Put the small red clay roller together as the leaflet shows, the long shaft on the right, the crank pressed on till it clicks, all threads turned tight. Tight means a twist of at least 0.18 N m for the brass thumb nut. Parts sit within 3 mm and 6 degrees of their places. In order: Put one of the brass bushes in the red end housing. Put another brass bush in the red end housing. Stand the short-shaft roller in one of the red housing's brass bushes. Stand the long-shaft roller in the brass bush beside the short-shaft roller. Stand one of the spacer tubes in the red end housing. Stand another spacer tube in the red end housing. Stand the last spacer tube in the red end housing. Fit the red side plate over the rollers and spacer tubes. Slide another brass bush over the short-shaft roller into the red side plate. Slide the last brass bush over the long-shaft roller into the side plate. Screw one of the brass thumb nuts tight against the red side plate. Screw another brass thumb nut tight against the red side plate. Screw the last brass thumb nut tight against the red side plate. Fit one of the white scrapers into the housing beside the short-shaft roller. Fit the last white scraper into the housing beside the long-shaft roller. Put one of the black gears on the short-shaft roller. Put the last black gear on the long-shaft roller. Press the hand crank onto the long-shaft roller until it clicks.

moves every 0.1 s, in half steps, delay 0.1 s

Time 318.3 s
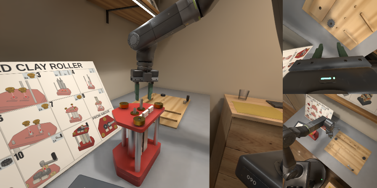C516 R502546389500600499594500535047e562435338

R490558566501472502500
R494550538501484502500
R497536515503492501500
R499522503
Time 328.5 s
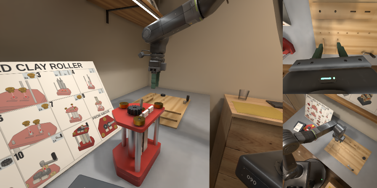C516 R518536414500600500539501592047e570434347

R540524625502520499500
R542524624503522501500
R543524623501522502500
R542522621500520500500
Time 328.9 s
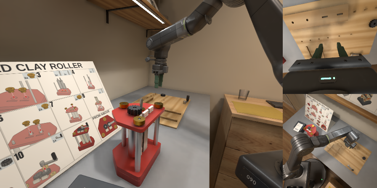C516 R526542441500600500553500585047e567444364

R542524621502520499500
R543524623502520499500
R545524622502520499500
R542530617501518502500
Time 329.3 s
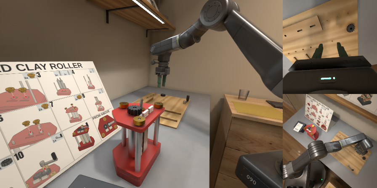C516 R535547468500600499565500576047e567459383

R537536604501518502500
R530542575502514499500
R518544547502508499500
R508534521
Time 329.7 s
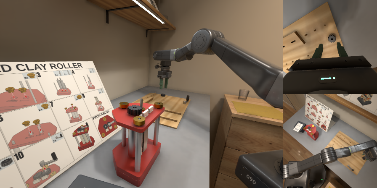C516 R542556488500600499573500568047e569480399

R503524505
R501510497
hold
hold
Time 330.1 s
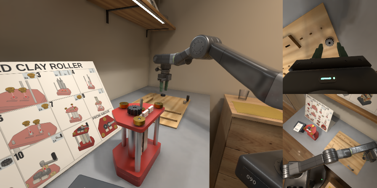C516 R543560489500600500573500568047e569486401

hold
hold
hold
R500498496
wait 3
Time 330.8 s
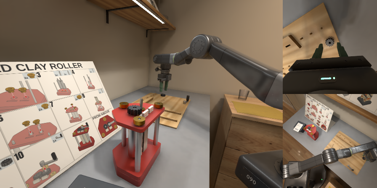C516 R543560489500600500573500568047e569485401

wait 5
R501506497
R502512496
R502522496
R501526497
R501524497
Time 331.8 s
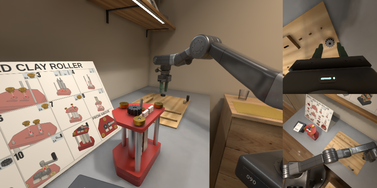C516 R543563489500600500573500568047e568486401

R501514497501500502460
R501506497503500501460
R501502497502500499460
R501500497500500500500
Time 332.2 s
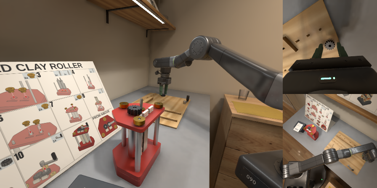C516 R543567489500600500573500568047e568486402

R502500499500500500460
R502498499500500500490
R501498497500500500490
R501498497500500500490
